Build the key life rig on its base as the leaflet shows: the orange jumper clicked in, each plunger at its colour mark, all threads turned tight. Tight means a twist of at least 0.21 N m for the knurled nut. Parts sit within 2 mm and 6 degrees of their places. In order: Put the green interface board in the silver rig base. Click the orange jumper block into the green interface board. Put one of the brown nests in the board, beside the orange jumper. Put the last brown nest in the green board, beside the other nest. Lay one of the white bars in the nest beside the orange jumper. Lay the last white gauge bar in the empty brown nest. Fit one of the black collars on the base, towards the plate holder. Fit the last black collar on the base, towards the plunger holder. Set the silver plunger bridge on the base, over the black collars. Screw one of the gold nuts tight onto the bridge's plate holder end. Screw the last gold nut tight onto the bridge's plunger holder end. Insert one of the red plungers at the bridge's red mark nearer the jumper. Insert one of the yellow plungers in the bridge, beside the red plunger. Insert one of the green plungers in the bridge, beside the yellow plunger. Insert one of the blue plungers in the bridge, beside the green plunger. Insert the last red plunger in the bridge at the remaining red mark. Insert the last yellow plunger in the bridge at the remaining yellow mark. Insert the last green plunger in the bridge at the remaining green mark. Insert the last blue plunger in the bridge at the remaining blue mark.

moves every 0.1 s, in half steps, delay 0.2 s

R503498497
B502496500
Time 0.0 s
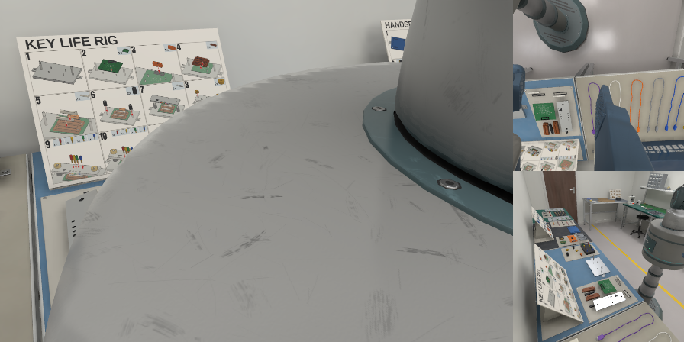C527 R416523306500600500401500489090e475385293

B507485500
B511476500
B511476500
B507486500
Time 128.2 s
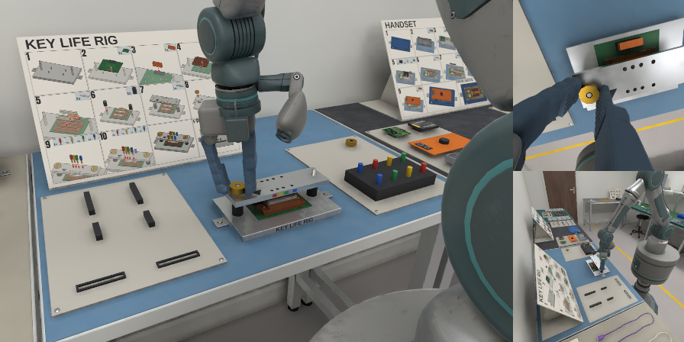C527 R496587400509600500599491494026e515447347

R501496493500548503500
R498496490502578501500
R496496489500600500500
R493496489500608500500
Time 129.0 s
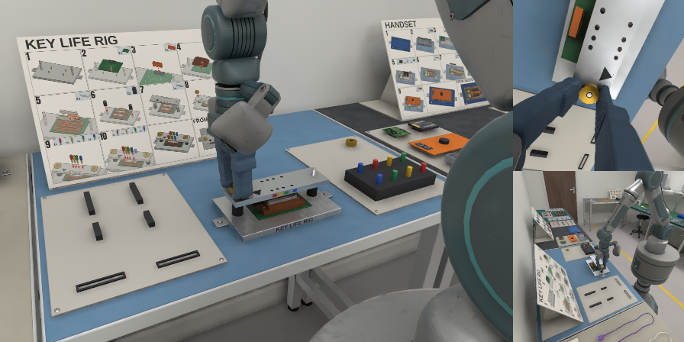C527 R494587397504600493543491410026e515448348

R488496498500612500500
R489496501500610500500
R489498504500610500500
R492498507502612501500
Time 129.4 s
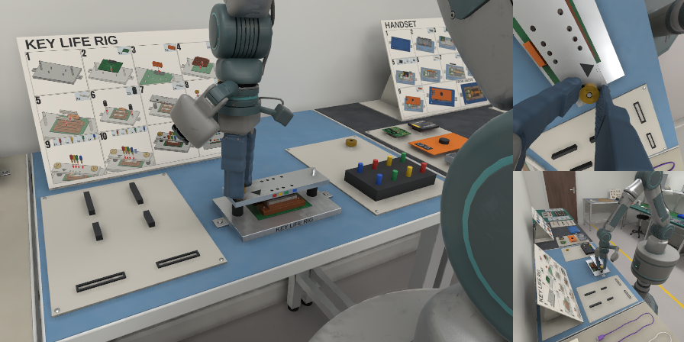C527 R491587397497600492462491408026e516448348

R494498508502612501500
R495496509502612501500
R500496510499612502500
R501496508499610502500
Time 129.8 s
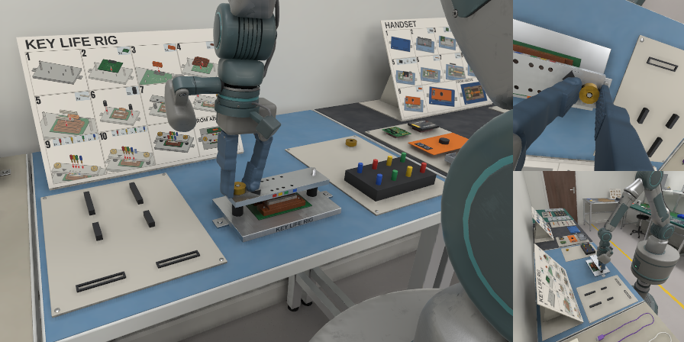C527 R489587399492600498406491466026e517447348

R502496510502612501500
R505496509502614501500
R509498508500614500500
R512498507500610500500
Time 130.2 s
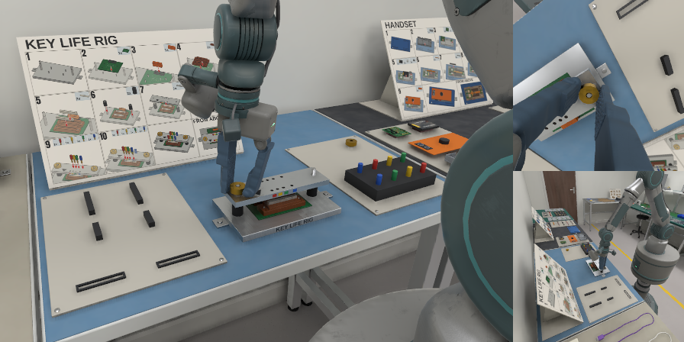C527 R489587402492600504411491545027e517446347

R513498506500604500500
R510498503502584501500
R508498499501558498500
R507500498501530498500
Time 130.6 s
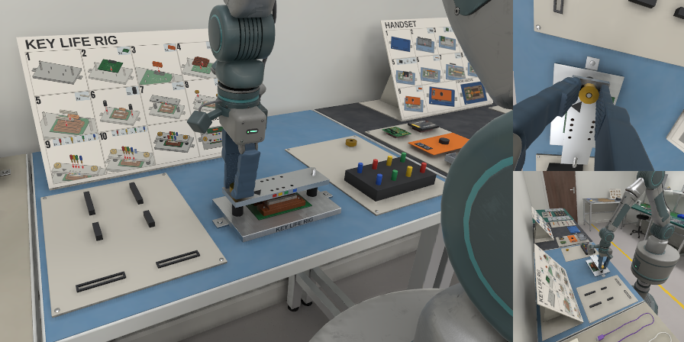C527 R491587403496600508469491595027e517446346

hold
R503500497
hold
R503500497500504500500
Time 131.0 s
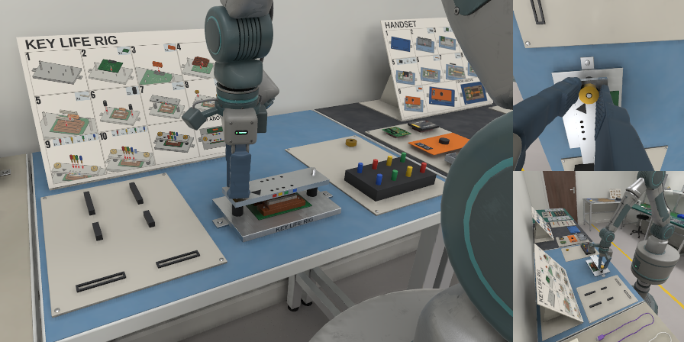C527 R492587404499600510487490599026e516446346

R504500498500520500500
R507500498500538500500
R508500496500552500500
R508500496500560500500
R511500496500562500500
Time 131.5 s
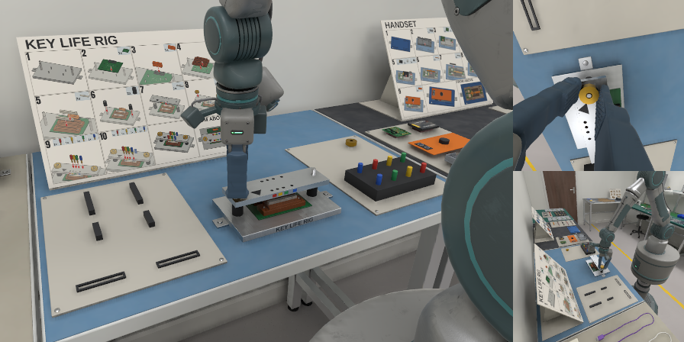C527 R492587404500600509502491600026e516446346

R509500495500564500500
R508500493500556500500
R505500494500544500500
R504500495500526500500
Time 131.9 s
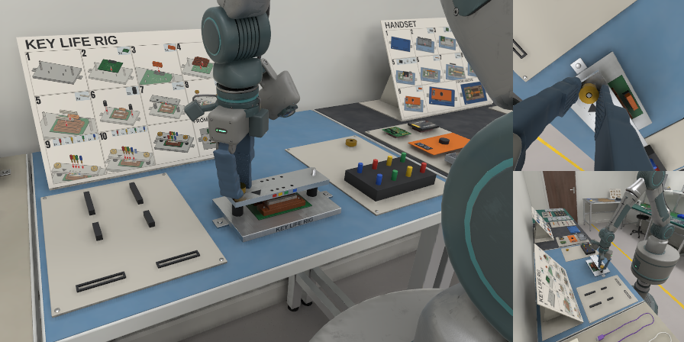C527 R494587403503600509539491592026e516446346

hold
hold
R501500496500500500510
R501500496500500500508
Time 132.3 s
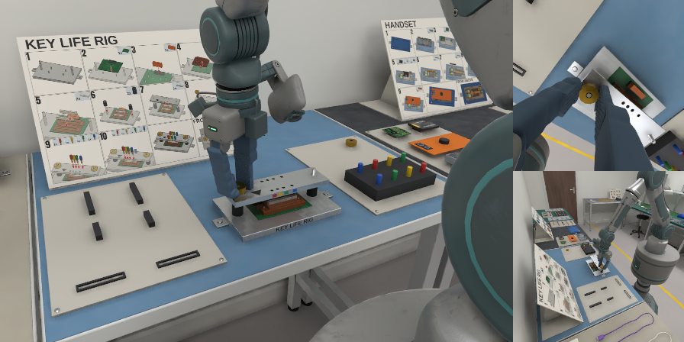C527 R494587403505600508561491578026e515446346

hold
hold
hold
hold
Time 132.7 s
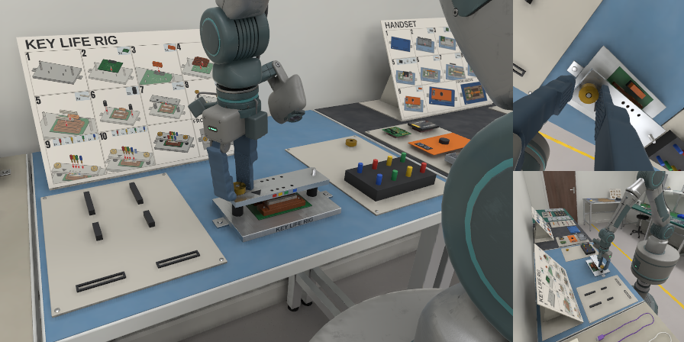C527 R494587403505600508562491578035e515446346

R501480498
R506462502500496500500
R523462526500480500500
R544476554500464500500
R559490576500448500500
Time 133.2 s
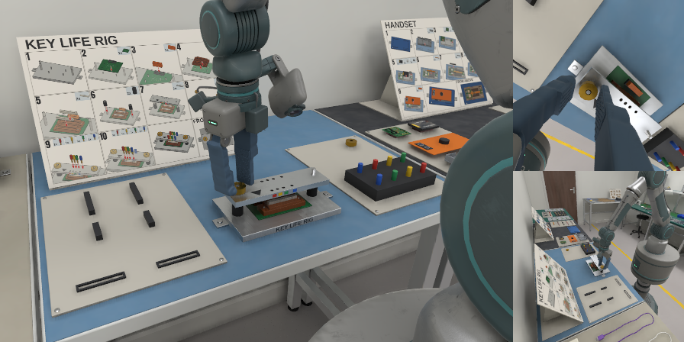C527 R495583403505600508561491579034e517445344

R566496584500436500500
R567500583500430500500
R567500583503426500500
R564502580503422500500
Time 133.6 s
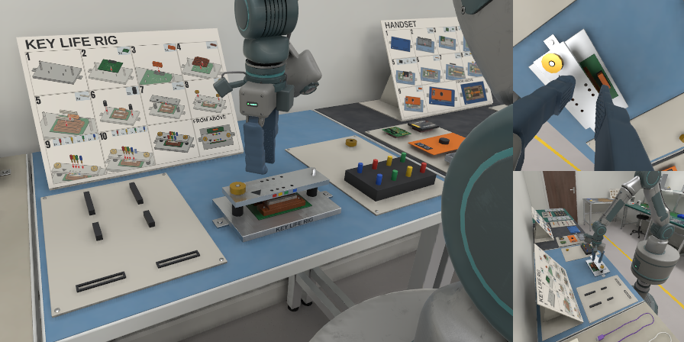C527 R506580418502600508529491595034e524447350

R561504577503420500500
R559506576503420500500
R559506573503422500500
R559506573501422498500
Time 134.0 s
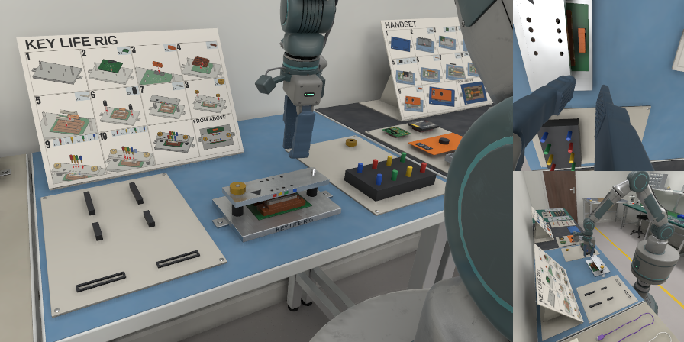C527 R520581435497600509473491596034e532453359

R559508573501422498500
R559510573502422501500
R561512575502422501500
R564514577503422500500
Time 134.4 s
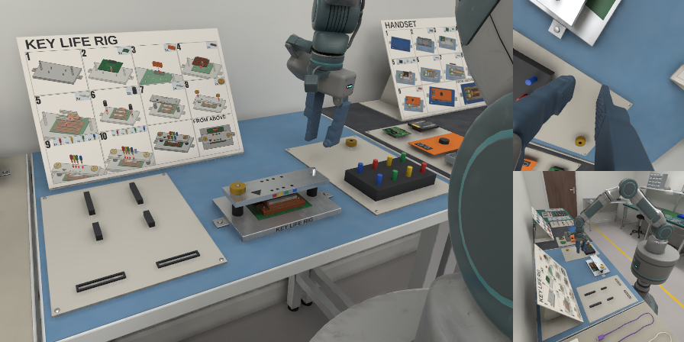C527 R533583452493600506424491565034e540464370

R564518580503426500500
R562522579503434500500
R559526571501442498500
R544526551501458498500
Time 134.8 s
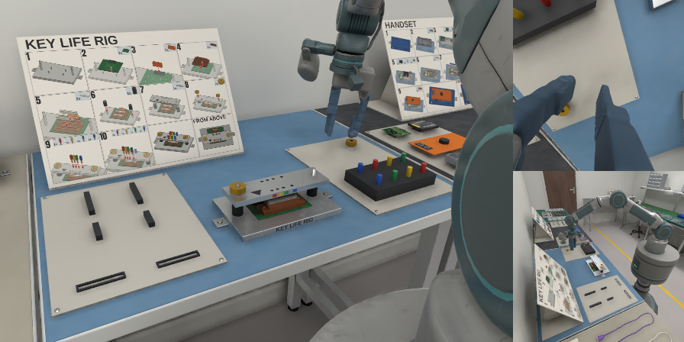C527 R544586466491600502402490520034e547482381

R525526530502474501500
R510516513503486500500
hold
hold
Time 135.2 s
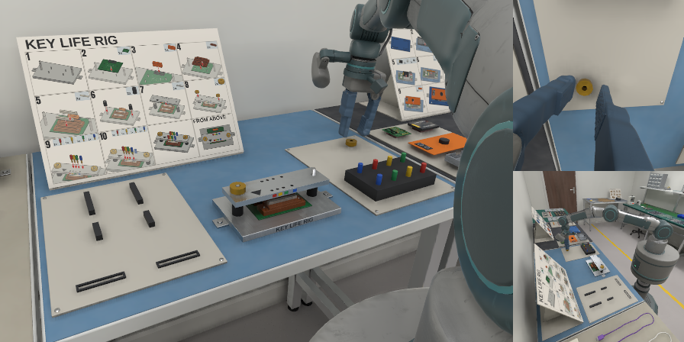C527 R556592480490600498402490481034e553507389

R498496496500502500500
hold
R498498496
hold
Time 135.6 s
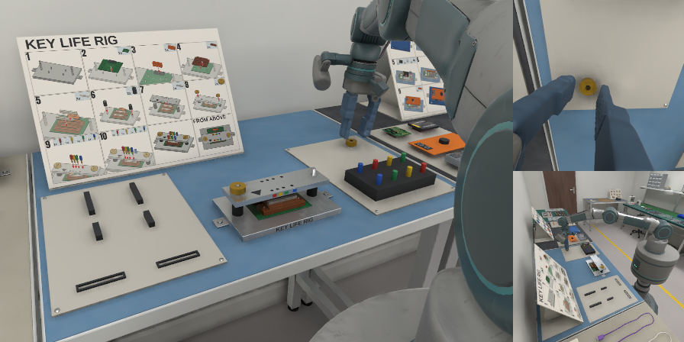C527 R557593481491600499403491478034e553509389

hold
R497496495
R496496492
R496496492
R497496495
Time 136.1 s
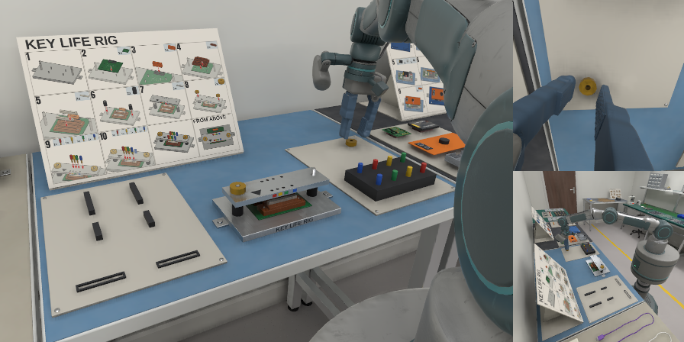C527 R556593481491600499403491479034e553509389

hold
hold
R500508497
R503520497
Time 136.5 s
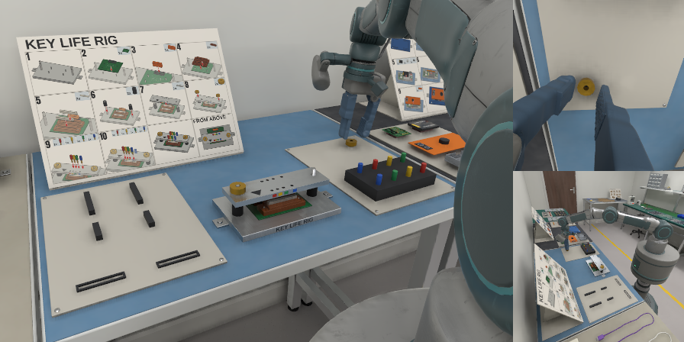C527 R556593481491600499403491479034e553508389

R501526496
R500522497
R500512497
R503502497
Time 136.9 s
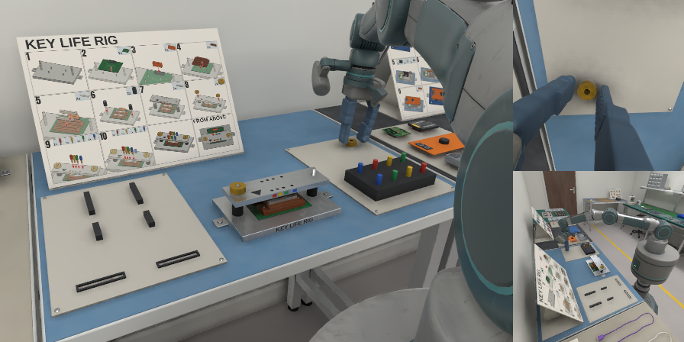C527 R556597481491600498403491479034e553511389

hold
hold
R498498496500500500485
hold
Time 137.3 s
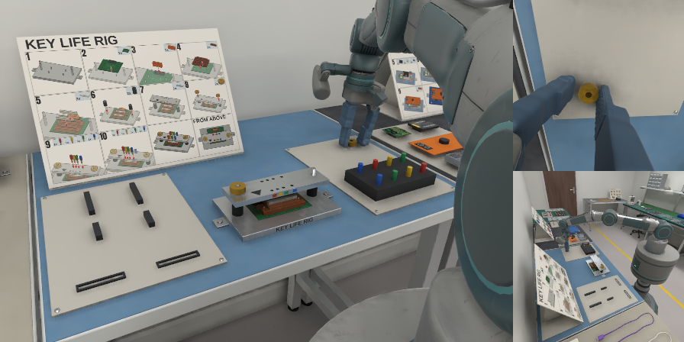C527 R557599481491600499403491479034e553513390

hold
hold
hold
R498496496500500500493
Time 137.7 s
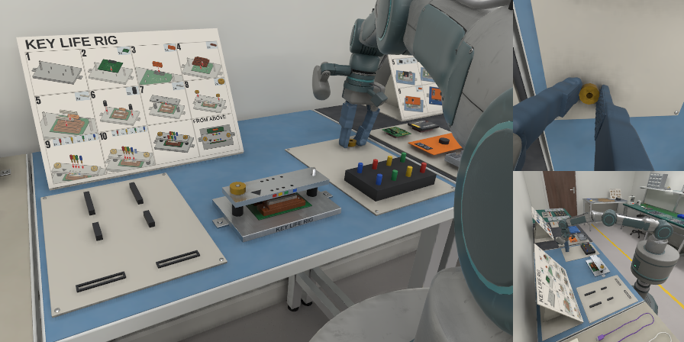C527 R557599481491600498403491479025e553514390

R498496496500500500504
hold
hold
hold
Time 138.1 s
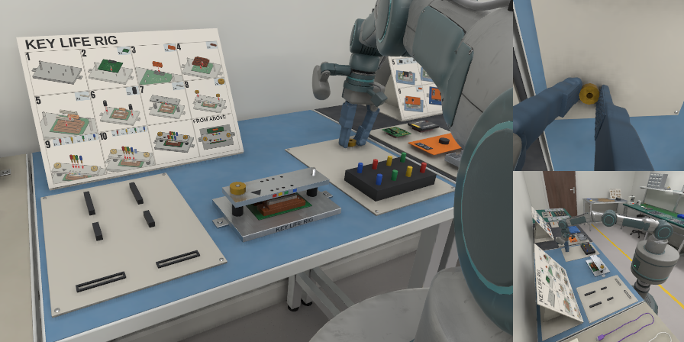C527 R557599481491600498403490479025e553514390

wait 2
R496478489501494498500
R492462481501484498500
R484456459500462500500
R476464437500440500500
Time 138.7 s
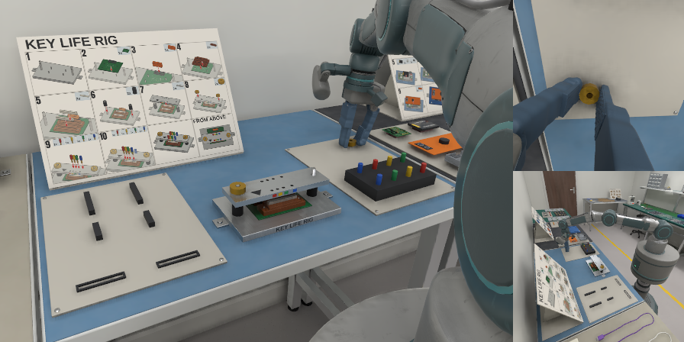C527 R557598481491600498403491477025e553512390

R473468432500428500500
R473472435498426499500
R477480440497424500500
R478480444497424500500
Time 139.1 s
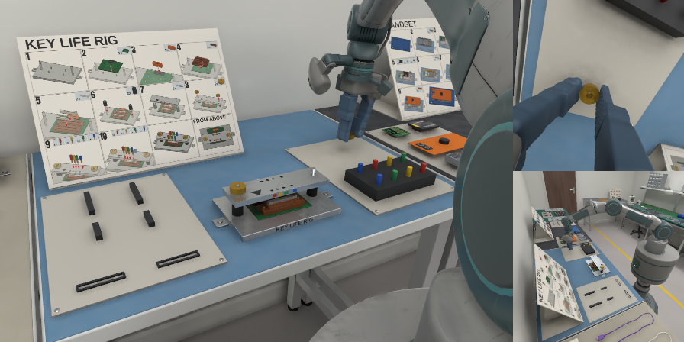C527 R553591472492600497415491448025e550491384

R478480444498426499500
R479482447498426499500
R479484447498424499500
R480484448498424499500
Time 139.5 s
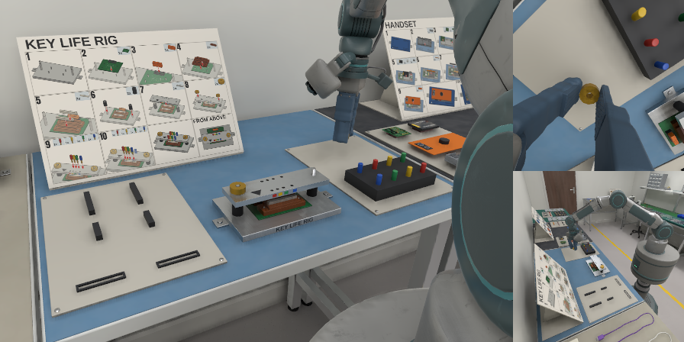C527 R548587460495600493456491410025e546478379

R480484448500426500500
R482484449500426500500
R482484449498426499500
R479484450498424499500
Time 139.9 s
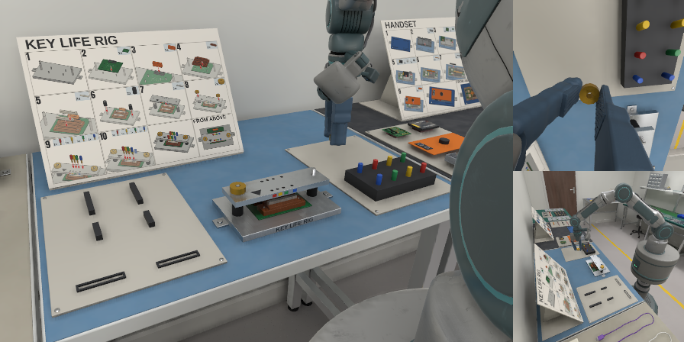C527 R543584448502600492518492402025e542468373

R479486447498424499500
R477486446500426500500
R477486443500426500500
R475486439498426499500
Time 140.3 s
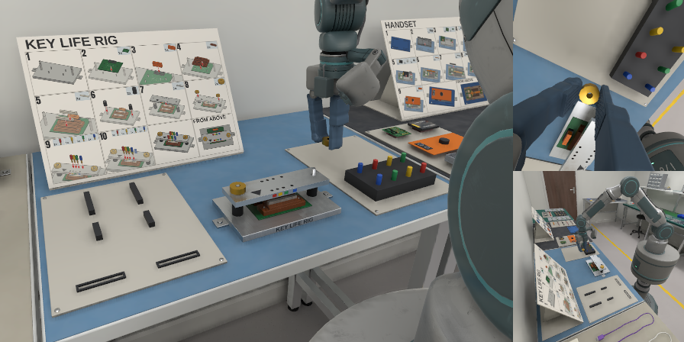C527 R539582437506600494568491427025e539459365

R473488435498426499500
R473494435500432500500
R480506448500452500500
R488516470500472500500
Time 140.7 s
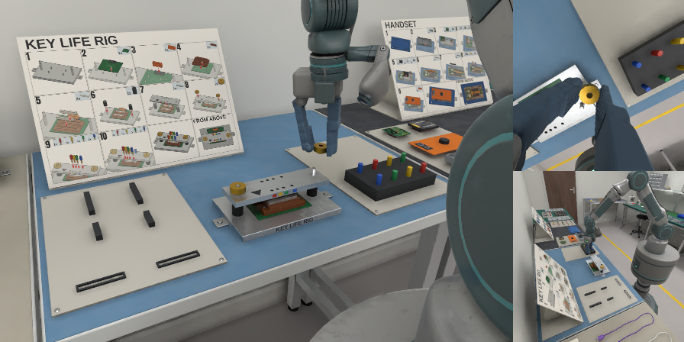C527 R534580424509600499596491474025e535450356

R494514488
hold
hold
hold
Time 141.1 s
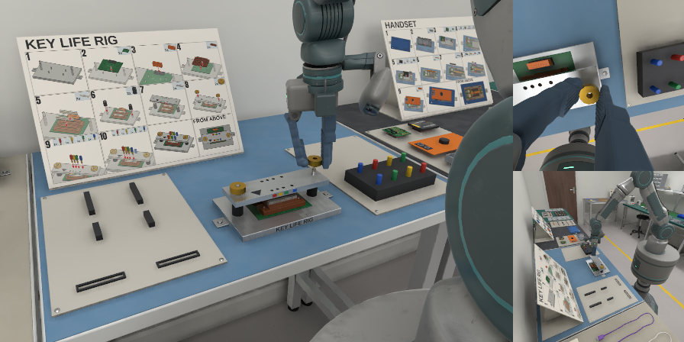C527 R531582417509600501600491499025e533448353

R501496498
hold
R503498503
R503498503
hold
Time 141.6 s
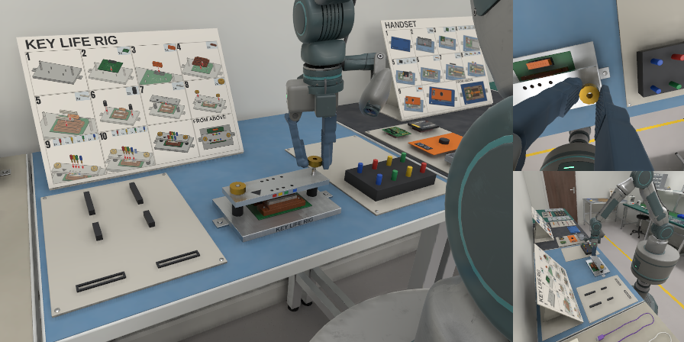C527 R531582417509600501600491498025e533448353

hold
R500500497
R498504496500500497500
R498514496
R498518499
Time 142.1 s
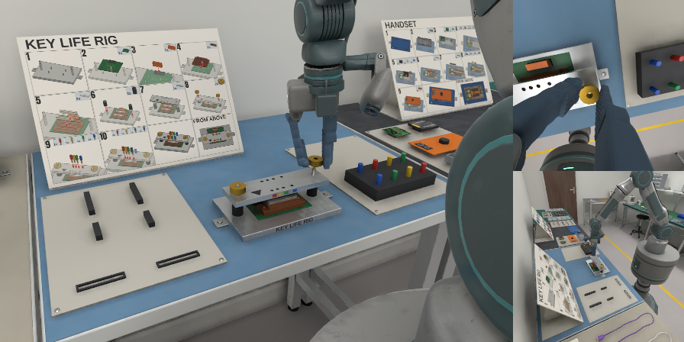C527 R531582418509600501600491498025e534448353

R501512498
hold
hold
R501498496500522500500
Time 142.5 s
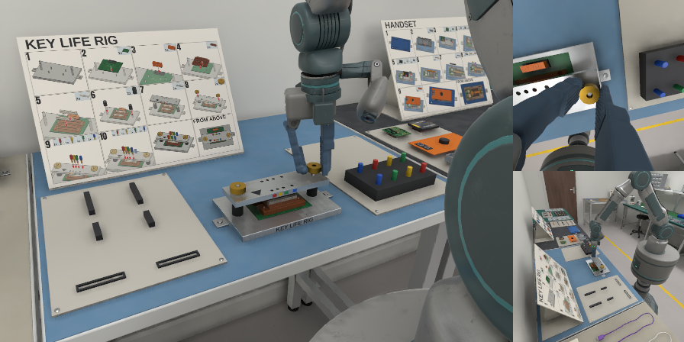C527 R531586418511599501599489498025e533450355

R499498492500548500500
R499498489500578500500
R496498486500598500500
R493498487500608500500
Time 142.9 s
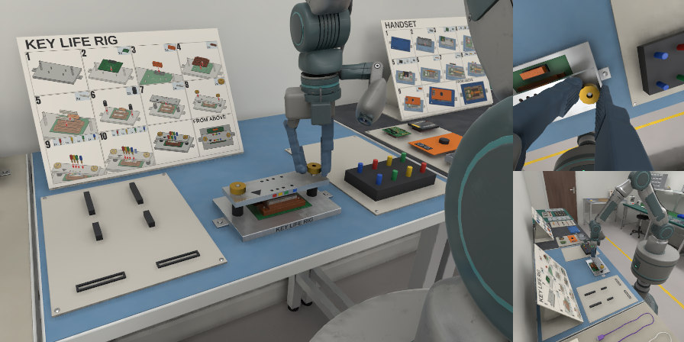C527 R531586417510599499598490481025e533450356

R490498490499610502500
R489498491499610502500
R488498493500610500500
R488498496500610500500
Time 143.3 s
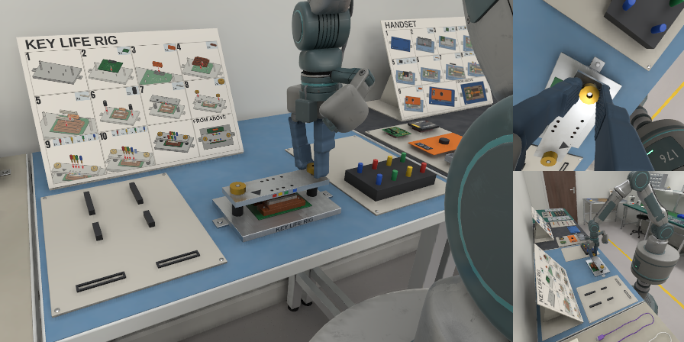C527 R529586415506599492557490418025e533451357

R488498498500610500500
R489498501500610500500
R489498504502610501500
R491498505502610501500
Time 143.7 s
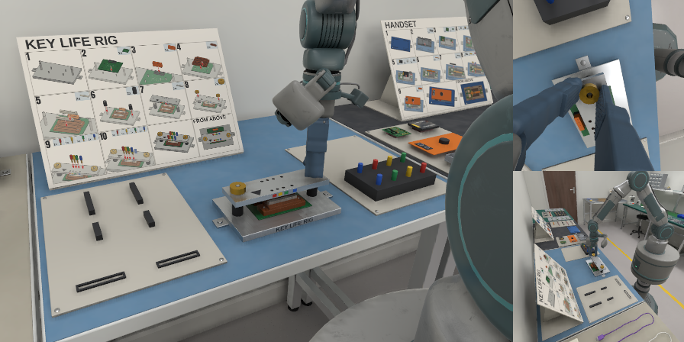C527 R526586414498599490479490403025e535451357

R492498509500610500500
R494498511500610500500
R497498510502608501500
R500498510502608501500
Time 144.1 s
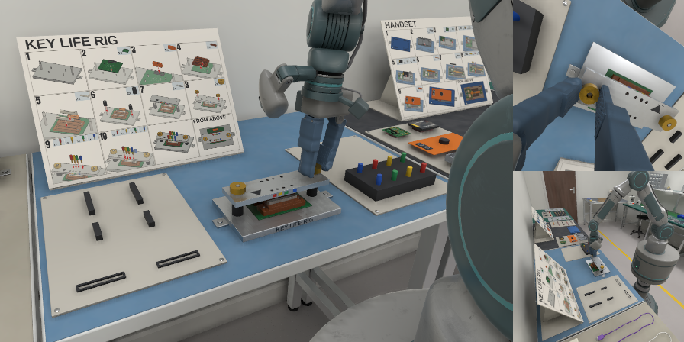C527 R524586416491599494415489449025e536451357

R501498511500610500500
R504498511500610500500
R508498509502610501500
R509498508500610500500
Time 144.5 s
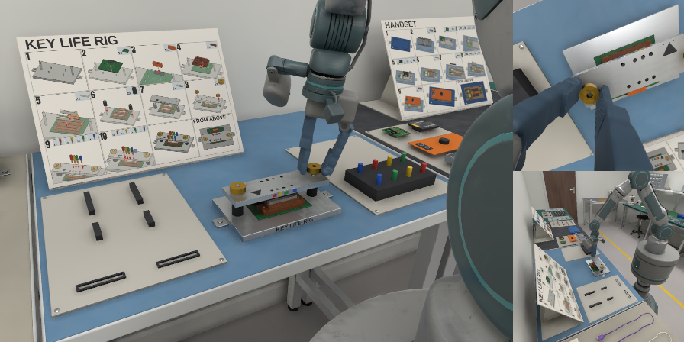C527 R524586419489599503404489527025e536449355

R511498506500610500500
R513498503500610500500
R514498501500610500500
R514498499500610500500
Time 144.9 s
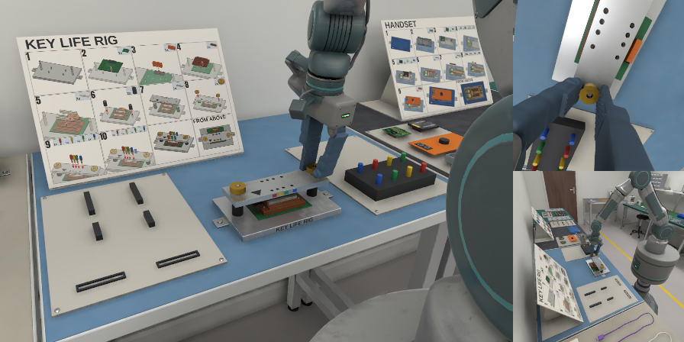C527 R526586421494599510455489588025e536449354

R514498496500610500500
R513498493500608500500
R510498490500602500500
R508498491500582500500
